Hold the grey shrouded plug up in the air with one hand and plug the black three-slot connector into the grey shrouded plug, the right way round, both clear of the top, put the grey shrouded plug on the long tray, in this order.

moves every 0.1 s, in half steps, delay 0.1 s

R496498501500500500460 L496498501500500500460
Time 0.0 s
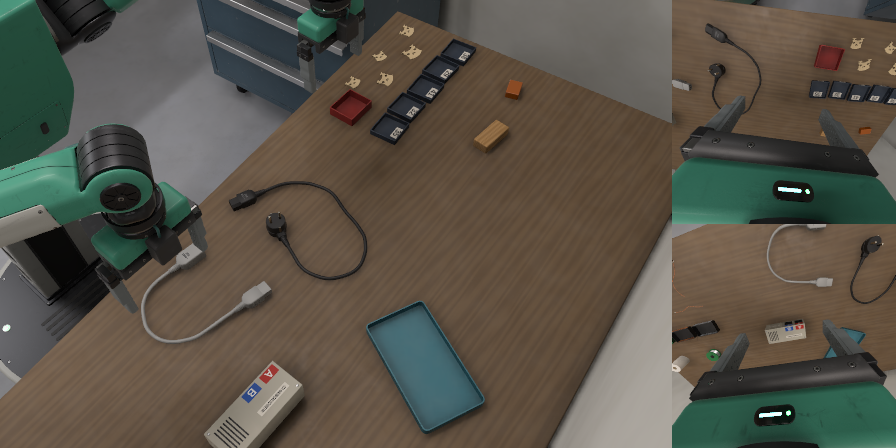C555 R439685361499600500565501576110e350643337 L495693468501600500565500576110e459652553

R495502504502504499500 L493500498501498502500
R493510510504510499500 L488506495501494504500
R491518517506516500500 L483514492502490506500
R490526524510522499500 L476518490501486510500
R488532529513526500500 L471524488501482512500
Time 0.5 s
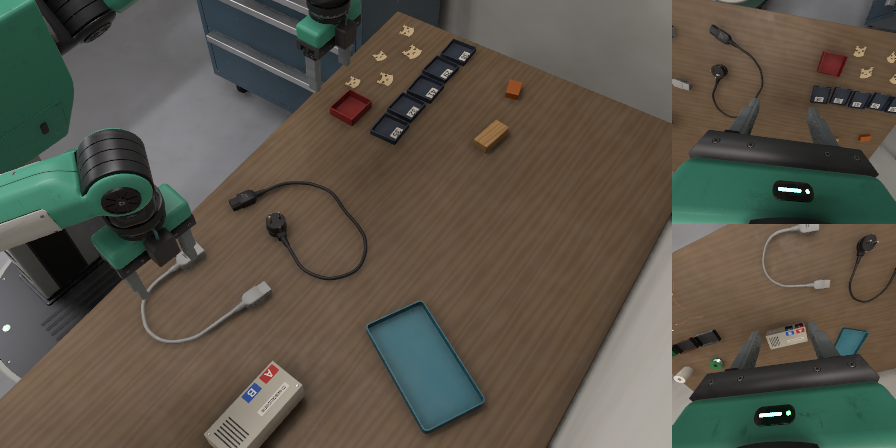C555 R438688364499600503572498570070e350644336 L493696467497600501561501579070e459653552

R485538534515532500500 L466530485503478516500
R484540536515534500500 L462534484501476518500
R484542538515536500500 L459534483501474518500
R487542539516536499500 L459536483501474518500e511516488
R486540537516534499500 L461536482502474520500e513522488
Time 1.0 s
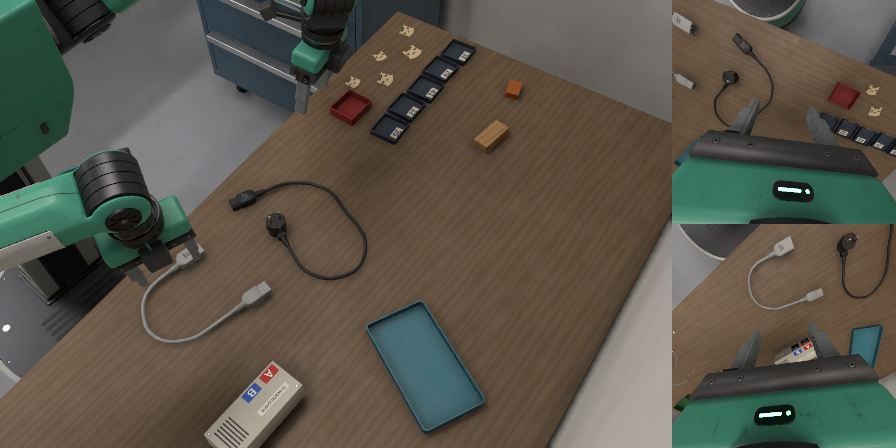C555 R435699374502599516590491544070e347649332 L484705462482598500542508590070e461654550

R486540537516534499500 L461536482502474520500
R486540537516536499500e488516487 L459534483503476518500
R485540536515536500500 L459534481503474518500
R484540536515536500500 L461534480501474518500e510526493
R486542537516534499500 L461534480501474518500e511530495
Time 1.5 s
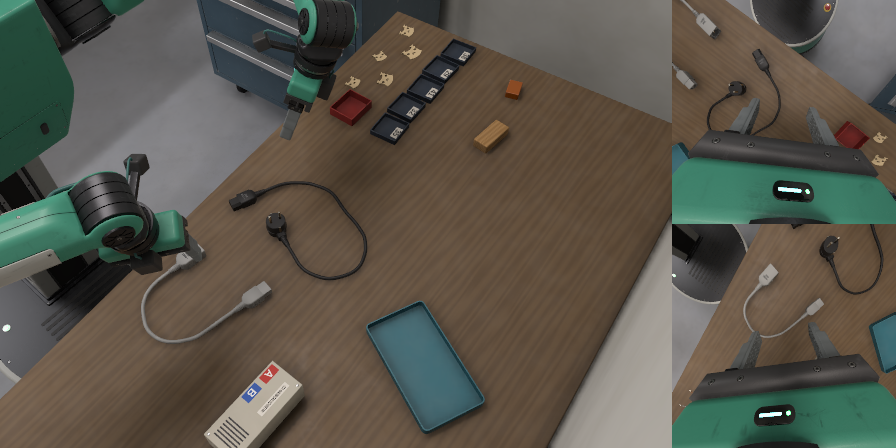C555 R432711384509596527599487511070e343653328 L474715457465594495517511598070e463659548

R488542537516534499500 L461536480502474520500
R487540535516534499500 L463534480501474518500
R485540536516536499500 L461534480501474518500
R485540536515536500500 L461534480501474518500
R488540537515534500500 L463534480501474518500
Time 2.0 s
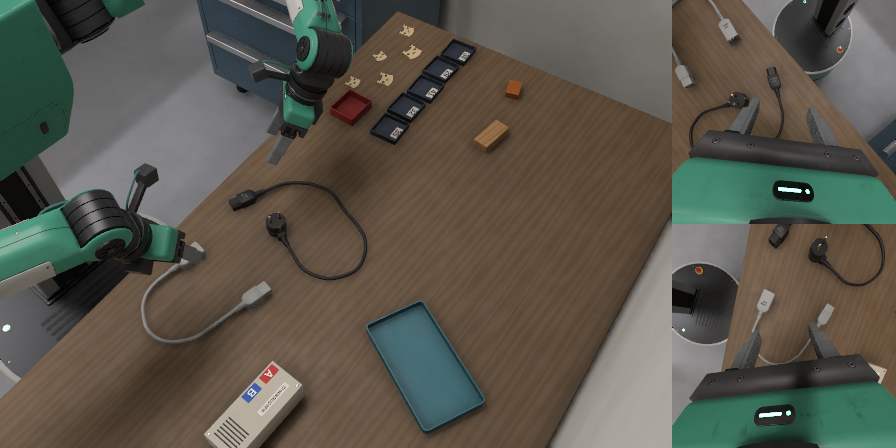C555 R429724394521591537595489473070e340659324 L463726451450585486489510599070e465666548

R488540537516534499500 L463534480501474518500
R487538535516536499500 L463534480501474518500e505526496
R487540533515536500500 L463534480503476518500e506532498
R487540535515534500500e508494506 L465532481503476518500e505524496
R489536533515532500500 L470528482501478516500
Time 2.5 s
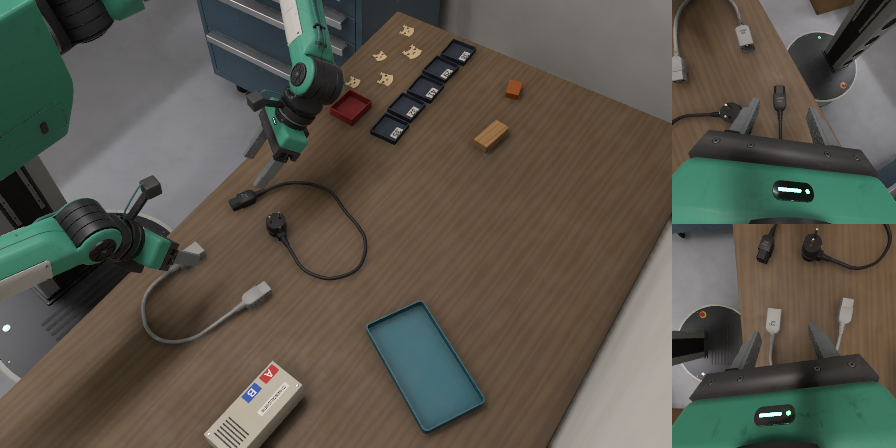C555 R426734403533586540583494445070e339660324 L455735446441577476467505594070e466671548

R490530528513528500500 L475522485500482513500
R491524519508522500500 L480516489501486510500
R492518515506516500500 L485512492502488508500
R493510510506510498500 L488508495
hold
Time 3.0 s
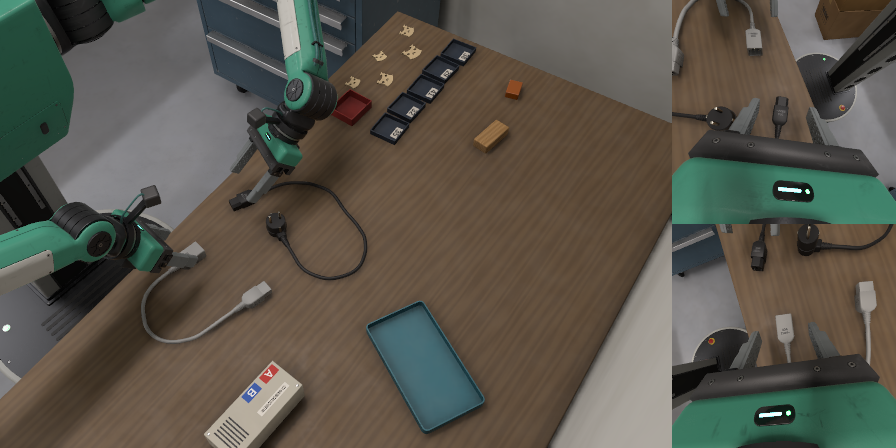C555 R424741409541582539569500428070e342658326 L450741443438571468454500589070e466675548

hold
R498498501
hold
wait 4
R496498499 L496496499
hold
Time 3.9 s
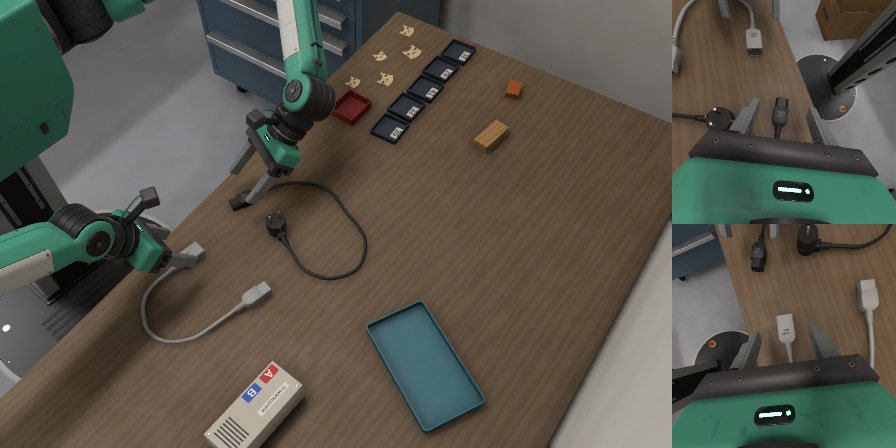C555 R424741409542582540569500427070e342659326 L450741443438571468454500589070e466675548

hold
R496498501
hold
R498500501500500500475 L498500501498500501475
R499512498 L500512500
R499526498501502502500e511512503 L502524499
R501536498 L499532498
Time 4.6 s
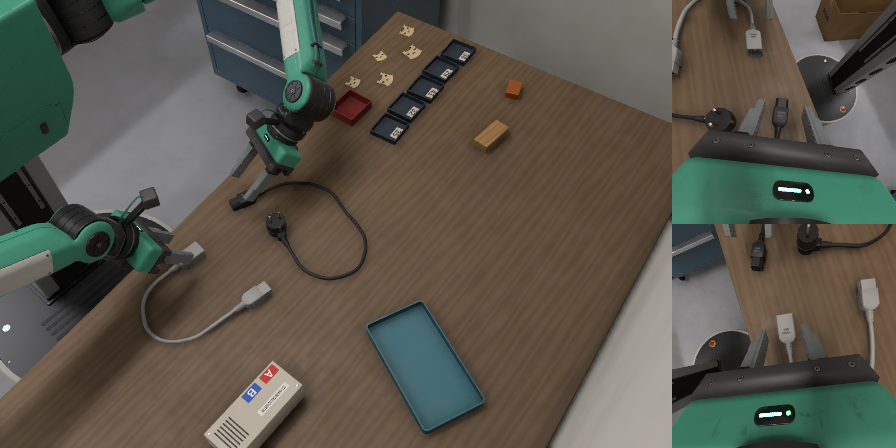C555 R424742409542582540569500427045e342660326 L450742443437571467454501589045e466675548

R502536499 L499534498e506524492
R498532499 L498528501
R496522501 L499520502
R496510501 L498510501
hold
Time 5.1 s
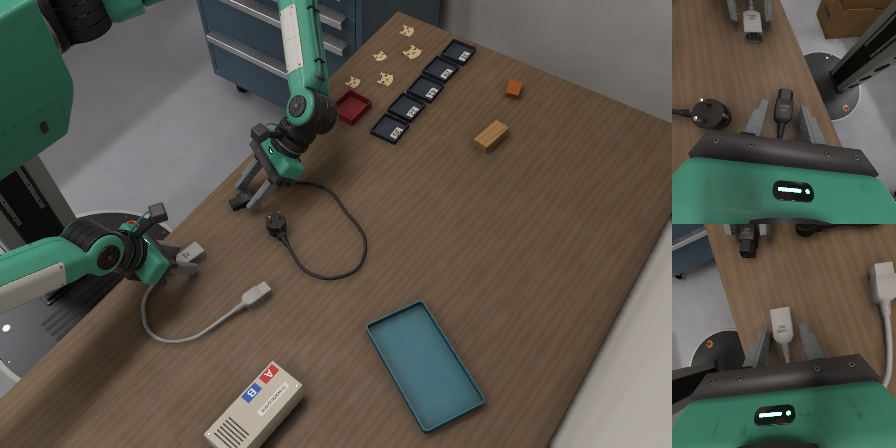C555 R425751409541582540568501427045e345664326 L450750442437570467454500589045e467679546

hold
R498498499500500500460 L498498499500500500460
R498498499500500500460 L498498499500500500460
R498500501500500500463 L498498501500500500460
L498498501500500500474
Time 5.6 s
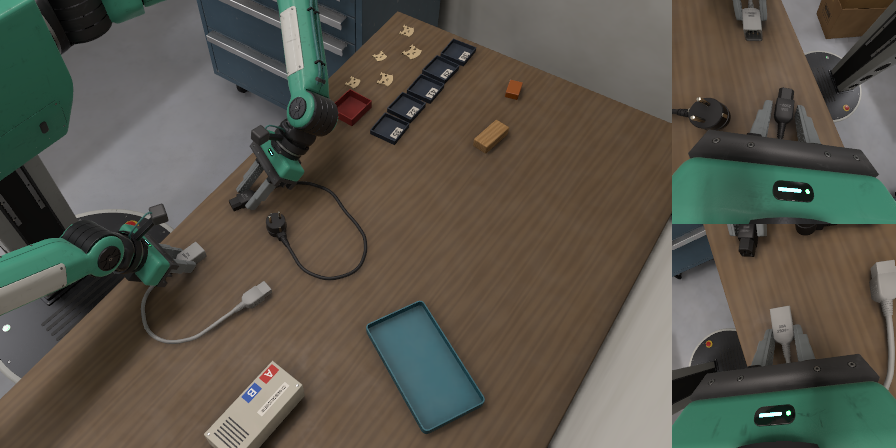C555 R425751408541582540568501427028e345664326 L450751442437570467454500589026e468680546

hold
hold
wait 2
R497488503 L498488499
R499474504 L496476499
R503456512499502498500 L494462495500496500500
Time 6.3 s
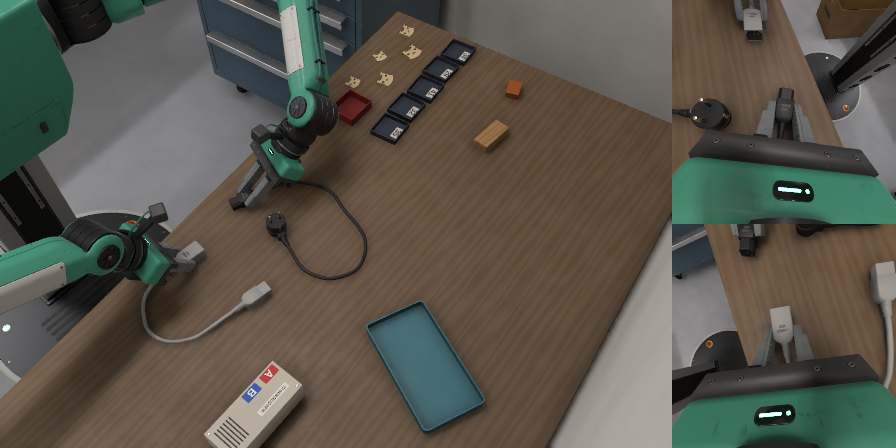C555 R425750409541582540568501427028e345664326 L450749442437570467454500589025e468679546

R504444520499504498500e504462513 L491450492500494500500
R507444531500506500500 L489444484500492500500e498482501
R514448540500508500500 L486444479500488500500
R515458544500508500500 L484452473500486500500
R515468544499508498500 L484462473500484500500
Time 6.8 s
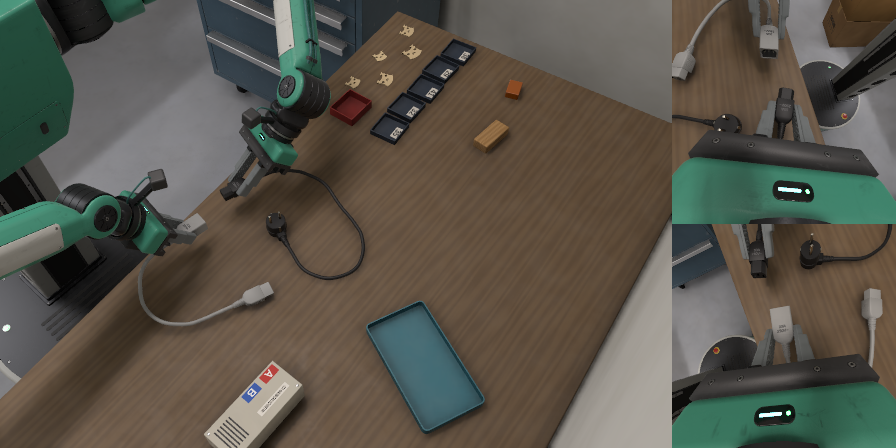C555 R428737416543582537564501423028e348655330 L448737438440570462447500585025e466676548

R512478534499508498500 L487472479498488501500
R507486525 L490482486498492501500
R501492512500502500500 L491492492500496500500
hold
L498498499
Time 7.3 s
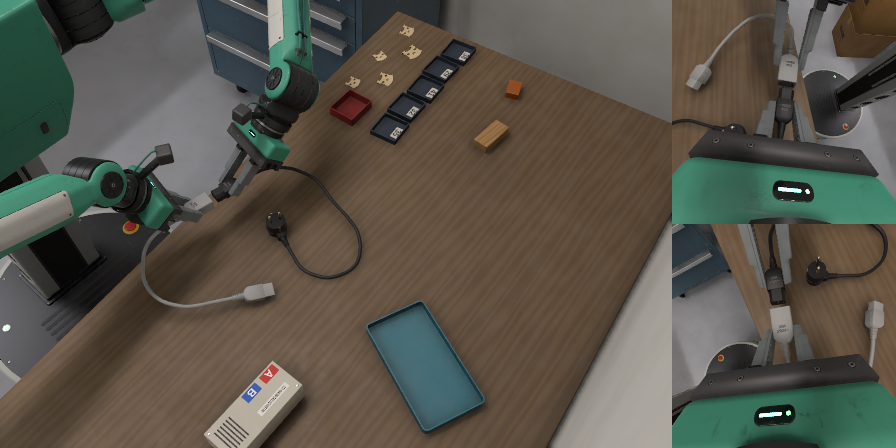C555 R430733423545582535560500420028e353652336 L446732434443570457440500580025e466674548

hold
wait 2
L495498497499498498500
L492498494498498501500
L491498492
L491498492
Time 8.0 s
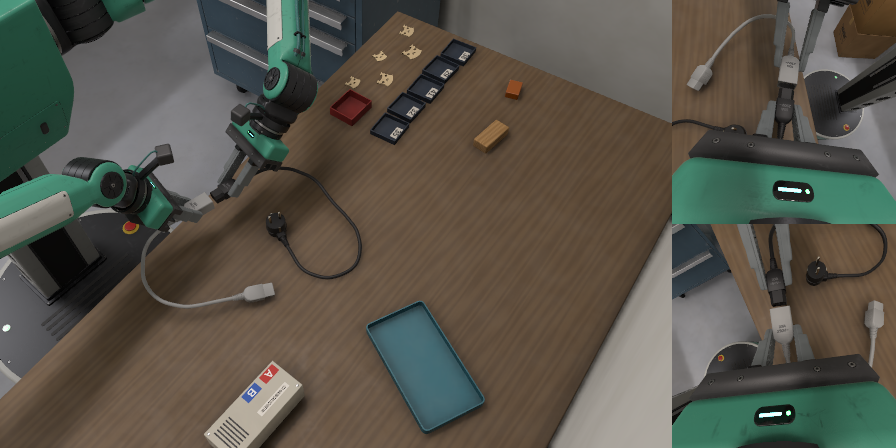C555 R430733423545582535561500420028e353652335 L445732434443570456439501580025e466674548

L490498495
L488498495
L488498495
L490498495
L493498496
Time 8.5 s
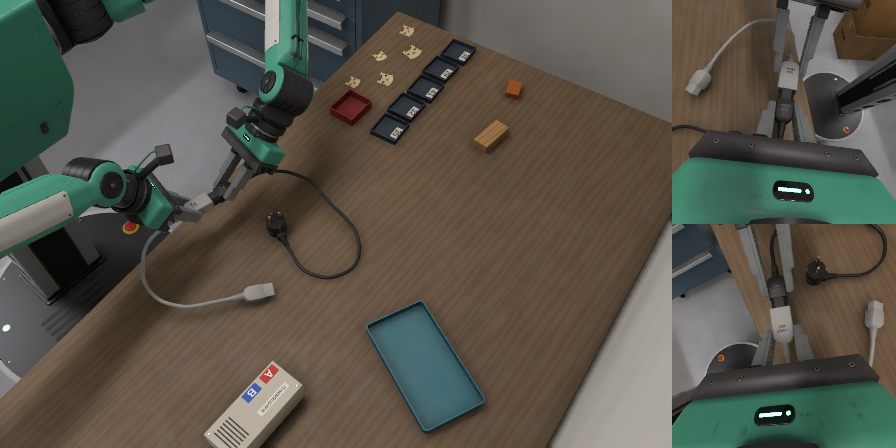C555 R430733423545582535561500420028e353652335 L443732432443569456439501580025e467674547

hold
hold
L488498493
L480498487499500502500
L474498483497500503500
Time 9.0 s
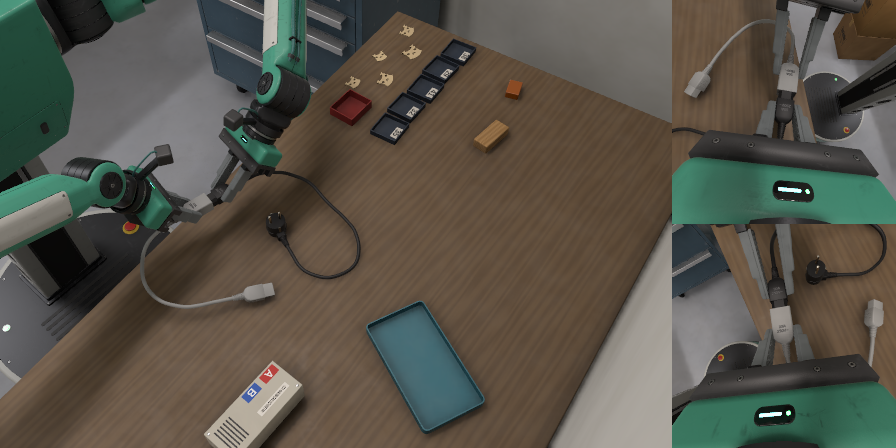C555 R430733423545582534560500420028e353652335 L442732431443570456439501580025e467674546

L474498483495500504500
L472498483495500506500
L472496483e507496481
L475496485
L475496485495500506500
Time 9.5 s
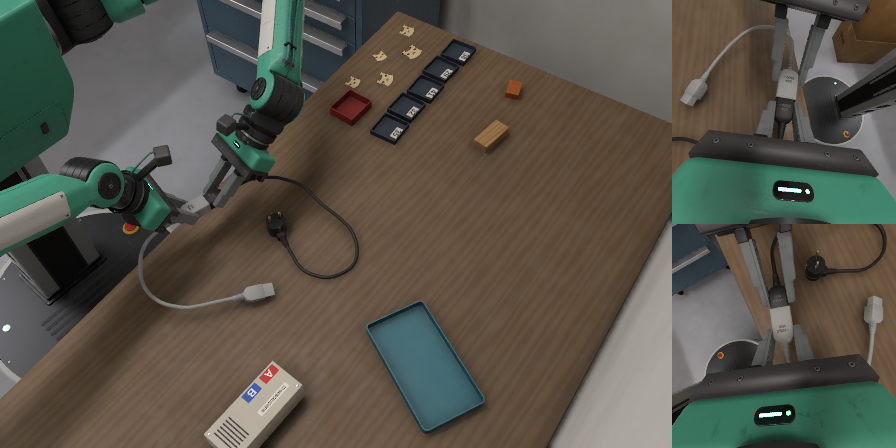C555 R429733422544583533560500420028e353651335 L439732428442569456439501580025e468674544

R510498512
hold
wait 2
L488496493497500503500
L496496499498500501500
L501496504
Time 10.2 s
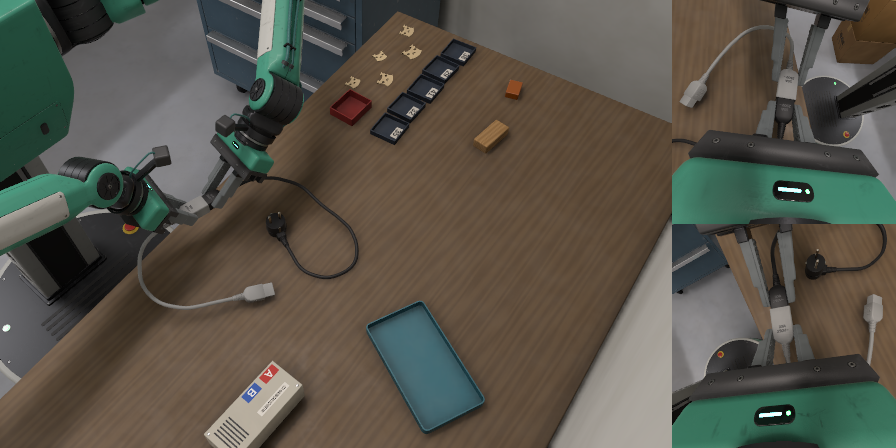C555 R429733421544584533560500420028e352651335 L439732428442568455440501580025e468673543

L504496507498500501500
L504498505500500500500
L503498503
L503498503
hold
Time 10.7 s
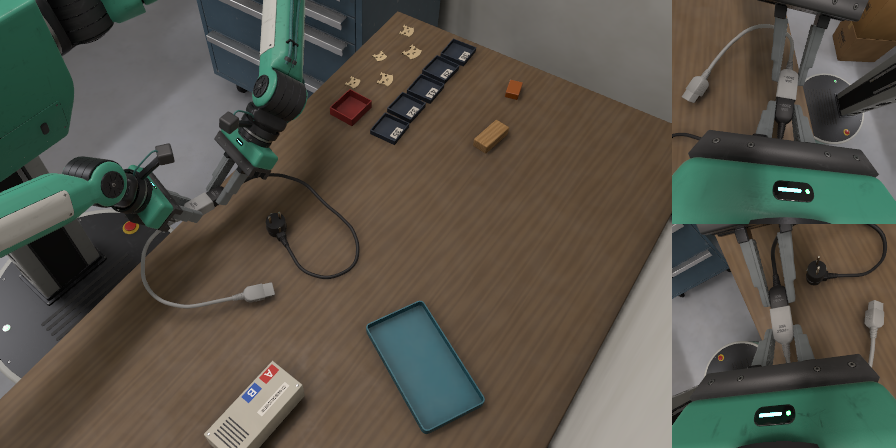C555 R430733423545582534560500420028e354652336 L441732430443569456440501580025e468674545

hold
hold
R498498499
hold
hold
R496498499 L498496501
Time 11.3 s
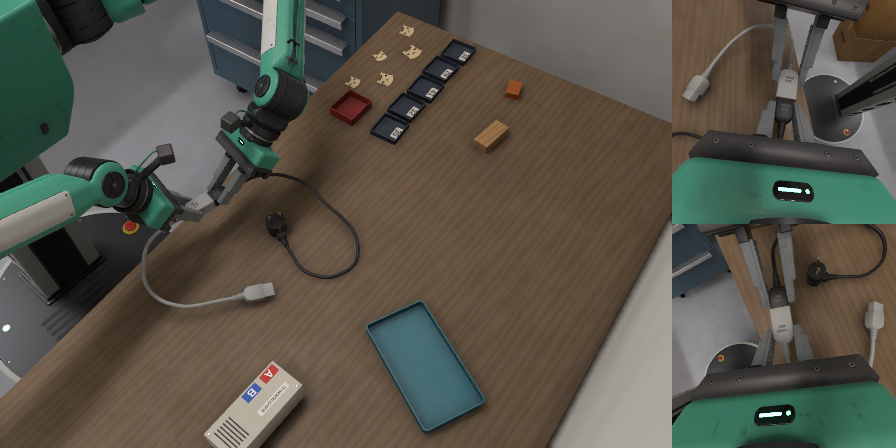C555 R431733423545582535561500420028e354652336 L441732430443569456440501580025e468674545

R498498501
hold
hold
hold
R496498499500500500522
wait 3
R496496499
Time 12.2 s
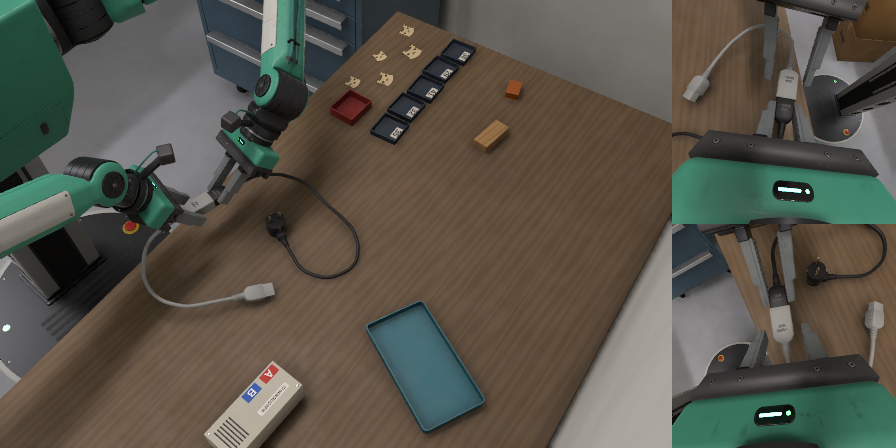C555 R431733423545582535561500420050e354652336 L441732430442569456440501580025e468674545

R491486497
R485472492
R477452486
R469438480 L500498500499498498500
R464438475e446468480 L512496499501494498500
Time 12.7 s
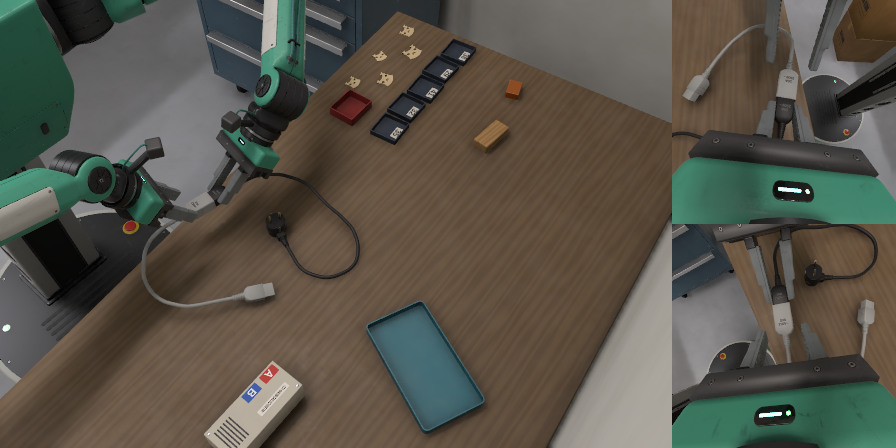C555 R427726421545582535561500420050e349649334 L441732430442569456440501580025e468674545

R464448475 L530494497501490498500
R469462480 L555494494501482498500
R480478487 L576492490500472500500
R490490495 L597490488500466500500
R496496499 L605490490499464498500e498494501
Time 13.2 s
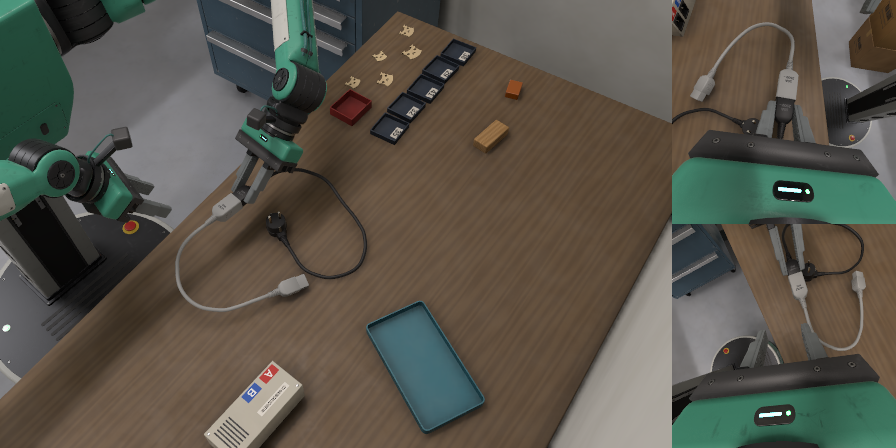C555 R420716416545582535561500420050e337643329 L455731429451570447427500568025e467674547

L609490489499462498500
L607488487499462498500
L608488485500462500500
L608488485500462500500
L608490485501462498500e508488479
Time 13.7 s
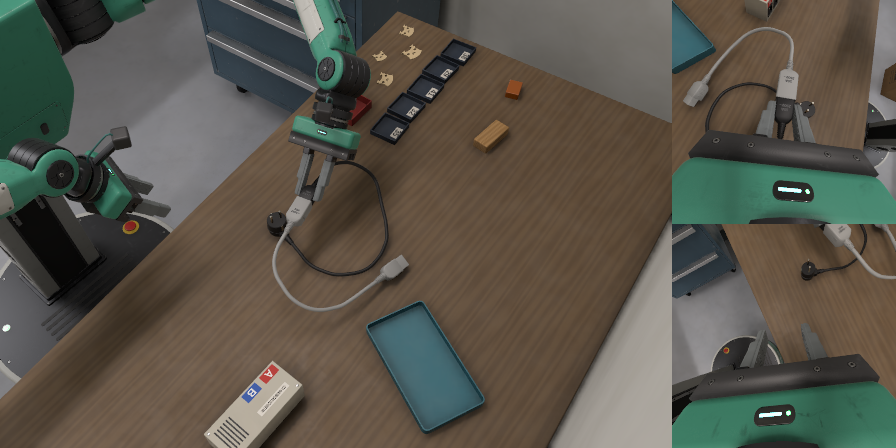C555 R420715416545582535561500420050e337643329 L485728426471569434408500540025e466673548

L611490486501462498500e510486472
L606488485499462498500e511484467
L608488485499462498500
L608488483499462498500
L605490482499460498500
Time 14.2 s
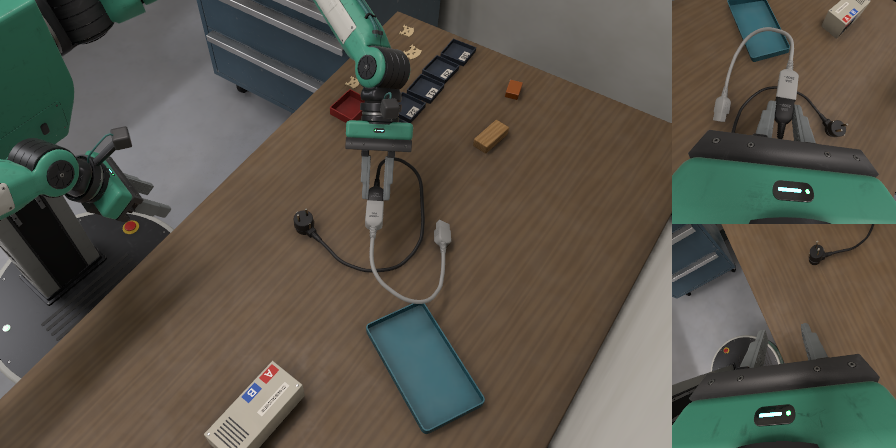C555 R420715416545582535561500420050e337643329 L515726422496570428400500506025e469670541

L598492471499462498500
L591494456501462498500e519482422
L578498438502462499500e517474403
L560498422499464498500e515476394
L539502407499468498500e509478383
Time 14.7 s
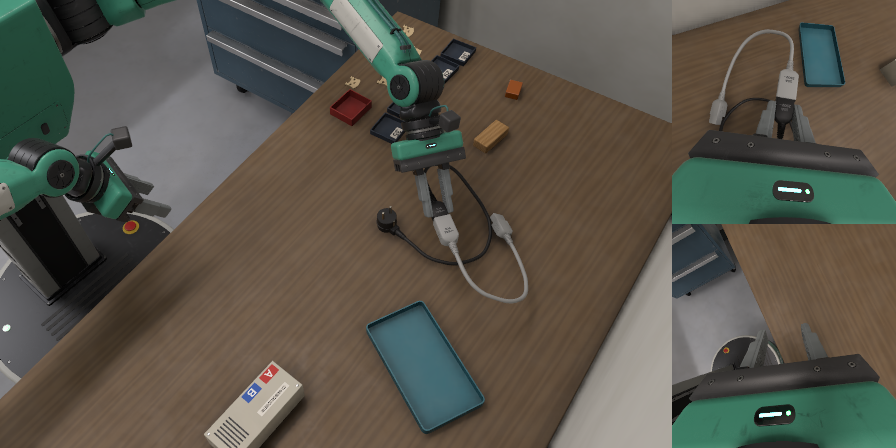C555 R420715415545582535561500420050e337643329 L540725411520570432404500472025e473666524

L520508398501472498500
L504512393501478498500
L491516392499484498500
L485522394499488498500
L480528397499492498500e480516381
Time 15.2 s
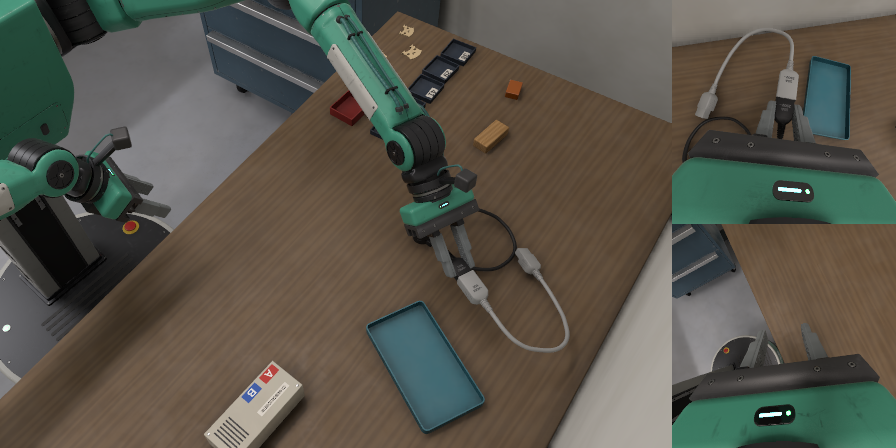C555 R420715415545582535561500420050e337643329 L544729384534570437412500452025e474662494

L473536402499498498500e479532387
L468538405499504498500e480552404
L467540416500508500500e480564418
L470536434500508500500
L476526455499508498500
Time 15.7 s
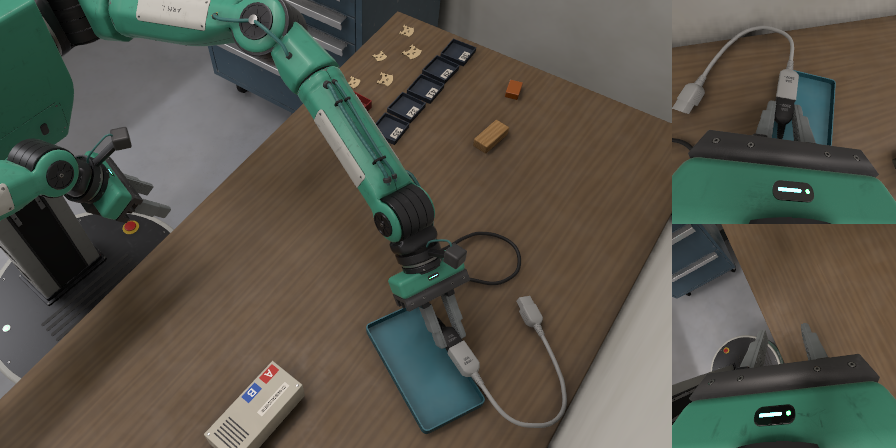C555 R420716415545582535561500420050e337643329 L539739359533570437411500453025e469671468

L483514472499506498500
L490504488
hold
hold
hold
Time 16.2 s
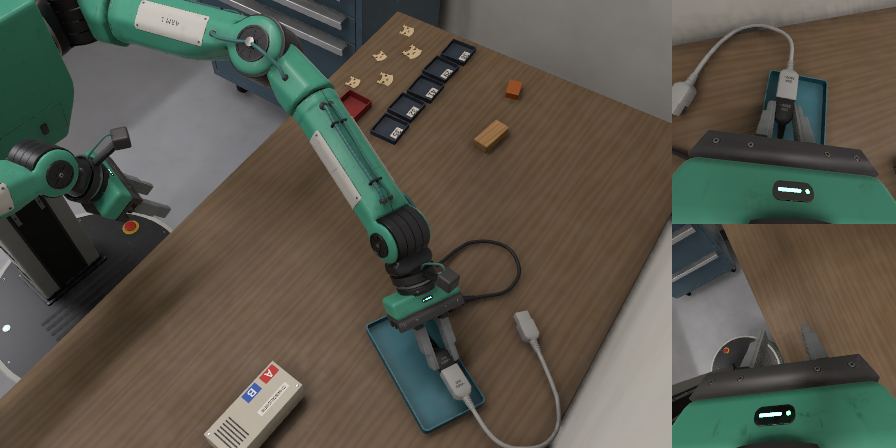C555 R420715415545582535561500420050e337643329 L536742353532570436410501456025e467677462

hold
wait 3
L495496504
hold
hold
hold
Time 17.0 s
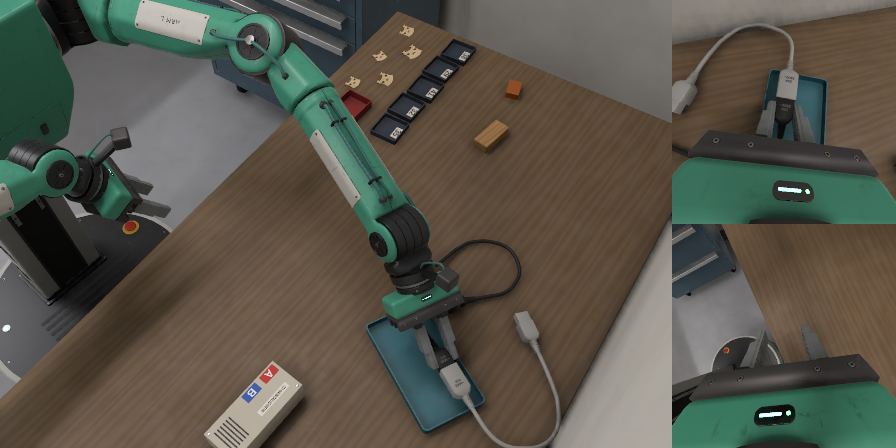C555 R420715415545582535561500420050e337643329 L536742354532570436410501456025e467676462

L492502500498502501500
L487510498
L489514499
L494512500
L496510501
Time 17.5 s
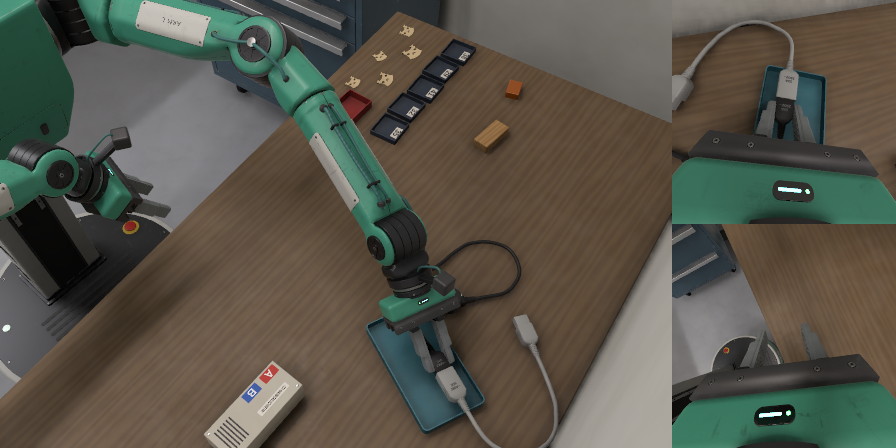C555 R420715415545582535561500420050e337643329 L535745353531570435410500457025e467678462

L496506501
L496502501
hold
L496498501
hold
L496498501500500500519
hold
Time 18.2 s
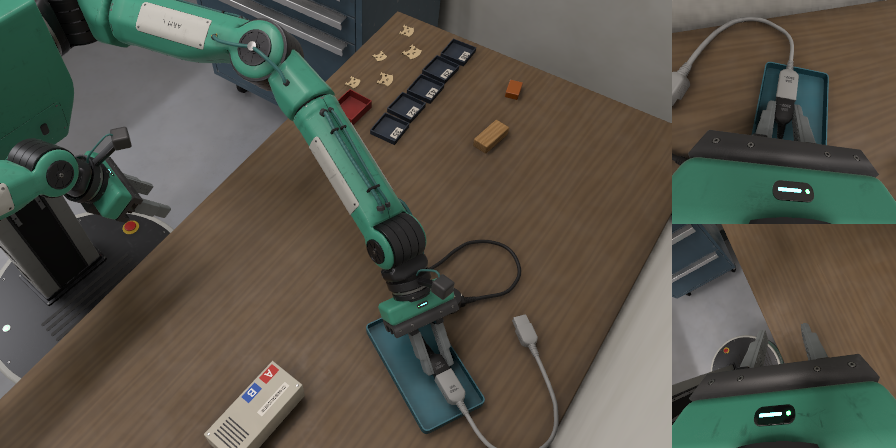C555 R420715415545582535561500420050e337643329 L535747353531570435410500457025e467679462

hold
hold
L497494503
L497484503
L499470502
L497450505
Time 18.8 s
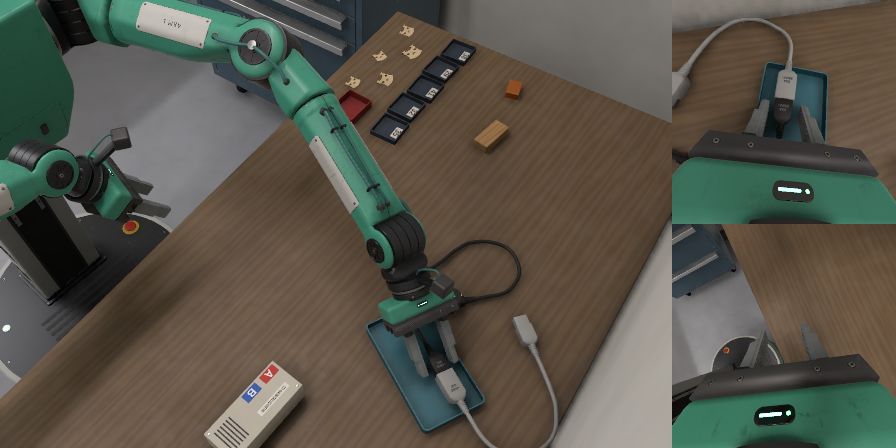C555 R420715415545582535561500420050e337643329 L534746353531570435410500457044e467678462

L492434509
L489426518
L486424525e502442529
L485428527e500442527
L486436523e499456525
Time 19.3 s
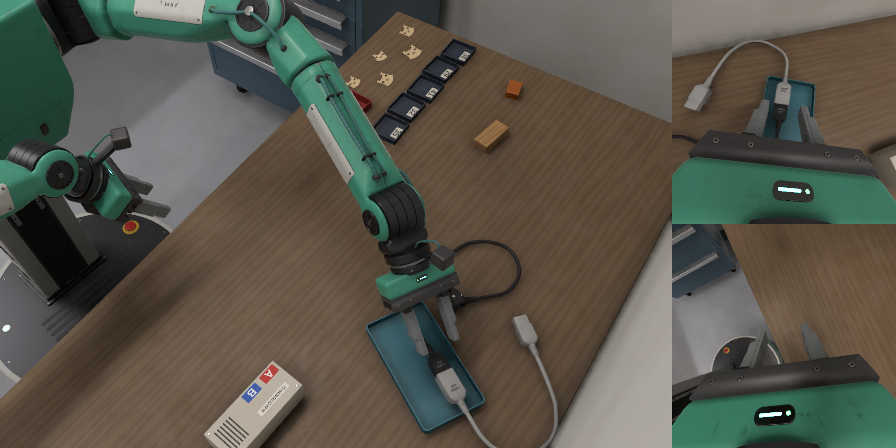C555 R420715415545582535561500420050e337643329 L533730357531570435410500457044e468665468

L489452518e499472517
L493468512500502500500e498482507
Le498496501
L496494501
hold
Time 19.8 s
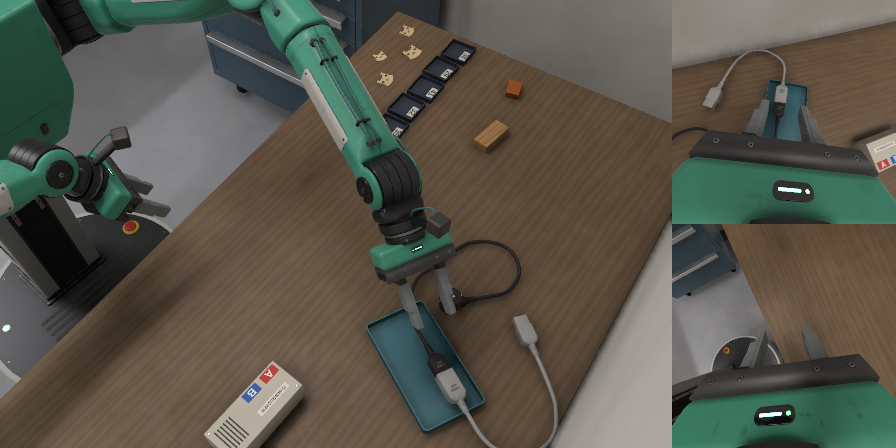C555 R420715415545582535561500420050e337643329 L531719361530569435409500458044e467655473

hold
hold
hold
hold
hold
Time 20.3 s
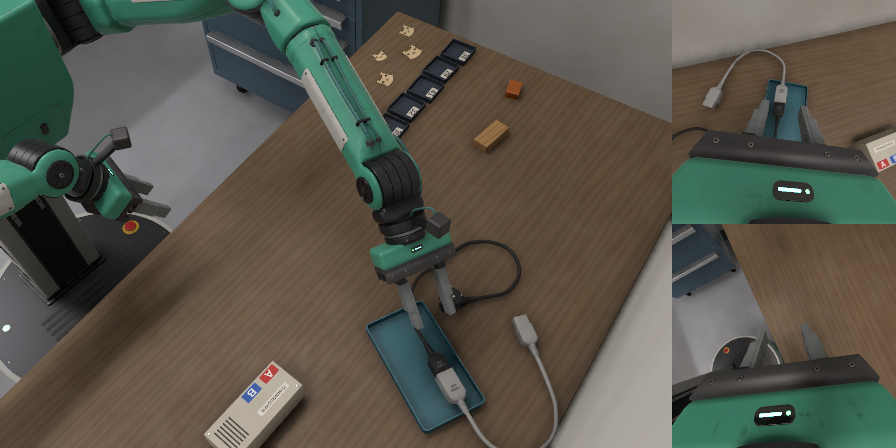C555 R420715415545582535561500420050e337643329 L531719361530570435409500458044e467655474

hold
hold
hold
hold
hold
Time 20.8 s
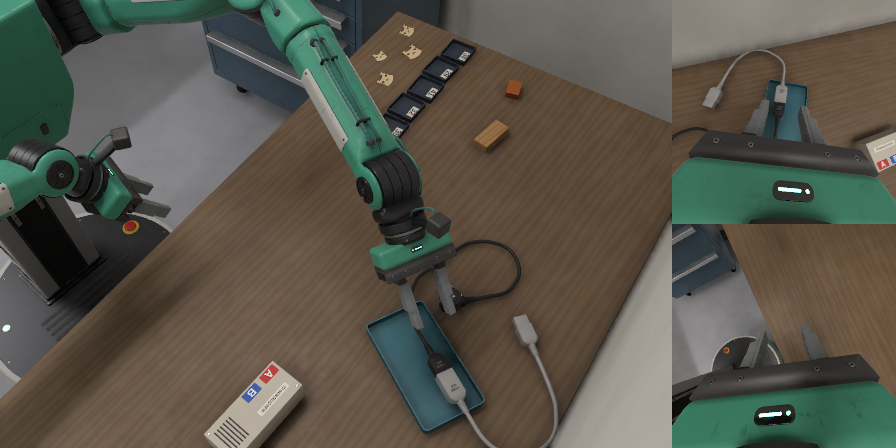C555 R420715415545582535561500420050e337643329 L531719361530570435409500458044e467655474

done
